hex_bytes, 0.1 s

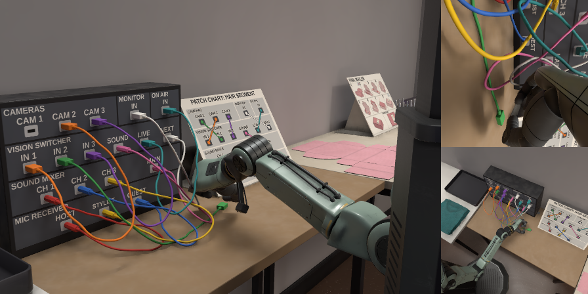R -5 384 1114, 22 64 73, -95 -5 32, 14, tips 22 33 128, 23 80 130, 8 53 89, -13 48 80. Base. Camera 1205, 0 22 98, 100 0 0

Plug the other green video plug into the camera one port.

800800800800800800E0B800800800800800800800800800800800800800800800
